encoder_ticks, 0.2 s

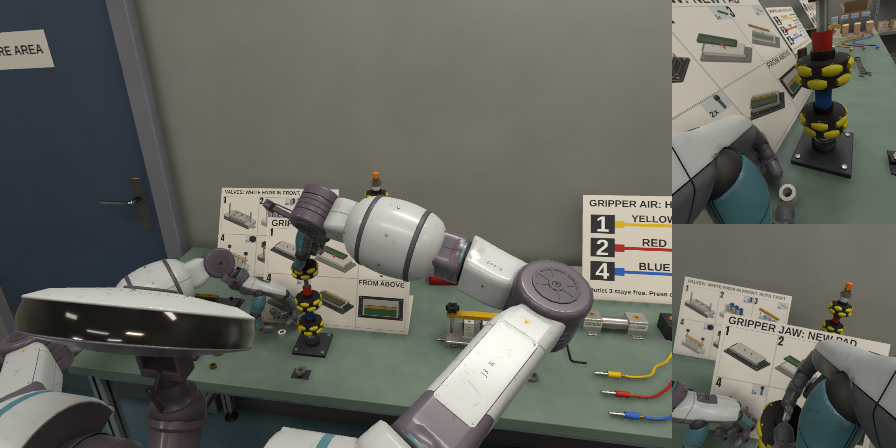R joints 137 39 -80 115 -111 81 -87, 734 10 248, 7 36 -93, 99 -16 2, 10, tips 24 35 134, 27 75 137, 9 56 78. L joints 107 48 -68 95 103 -63 -4, 762 113 15, -28 -24 -93, -63 77 -1, 17, tips 24 -32 133, 26 -84 135, 9 -54 93. Torso joints 298. Base. Camera -213 -333 798, 88 24 -41, 23 -97 -6
3612,2491,1141,3352,785,2966,1063,10,24,35,134,27,75,137,9,56,78,3261,2595,1269,3129,3216,1332,2002,17,24,-32,133,26,-84,135,9,-54,93,298,0,0,2048

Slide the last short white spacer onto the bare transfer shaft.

3592,2495,1132,3366,760,2956,1075,0,25,42,130,29,64,132,9,56,78,3248,2580,1271,3114,3228,1318,1953,10,24,-37,133,26,-79,135,9,-54,92,298,0,0,2048
